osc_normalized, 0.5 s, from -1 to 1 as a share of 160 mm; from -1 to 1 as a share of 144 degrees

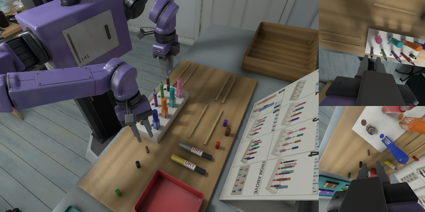R 482 -119 101, 29 -4 -96, 42 90 9, 27. L 374 121 158, 0 0 -100, 20 -98 0, 24. Base. Camera 773 -312 610, -49 46 -74, 74 67 -7

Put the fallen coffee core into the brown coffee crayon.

[0.061, -0.039, -0.127, 0.008, 0.063, -0.023, 0.42, 0.000, 0.000, 0.000, 0.000, 0.000, 0.000, 0.49, 0.000, 0.000, 0.000]
